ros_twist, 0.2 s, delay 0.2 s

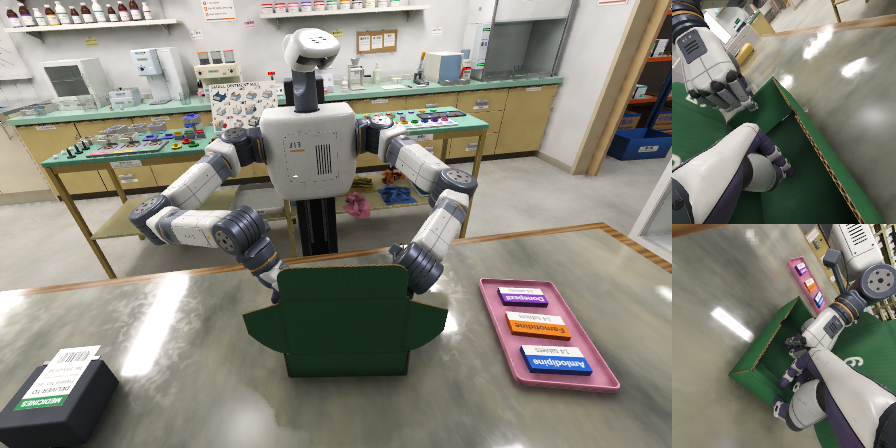R 607 -76 70, 23 -15 -96, 16 98 -12, 5, tips 15 32 122, 17 61 123, 7 44 71, -10 40 63, -21 39 57. L 629 51 14, 8 -1 -100, 13 99 0, 0, tips 8 -51 120, 19 -39 121, 6 -43 73, -10 -40 65, -22 -39 58. Base. Camera 1041 -15 569, -84 7 -53, 12 99 -5

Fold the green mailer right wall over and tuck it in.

right_twist: {linear: {x: -0.002, y: 0.000, z: 0.002}, angular: {x: -0.02, y: 0.00, z: 0.03}}
right_gripper: {position: 0.028}
right_thumb: {thumb_x: 0.001, thumb_y: 0.023, thumb_z: 0.003}
right_index: {index_x: 0.000, index_y: 0.008, index_z: 0.002}
right_middle: {middle_x: -0.005, middle_y: -0.001, middle_z: 0.006}
right_ring: {ring_x: 0.000, ring_y: 0.000, ring_z: 0.000}
right_little: {little_x: 0.000, little_y: 0.000, little_z: 0.000}
left_twist: {linear: {x: 0.000, y: 0.000, z: 0.000}, angular: {x: 0.00, y: 0.00, z: 0.00}}
left_gripper: {position: 0.000}
left_thumb: {thumb_x: 0.000, thumb_y: 0.000, thumb_z: 0.000}
left_index: {index_x: 0.000, index_y: 0.000, index_z: 0.000}
left_middle: {middle_x: 0.000, middle_y: 0.000, middle_z: 0.000}
left_ring: {ring_x: 0.000, ring_y: 0.000, ring_z: 0.000}
left_little: {little_x: 0.000, little_y: 0.000, little_z: 0.000}
cmd_vel: {linear: {x: 0.000, y: 0.000}, angular: {z: 0.00}}
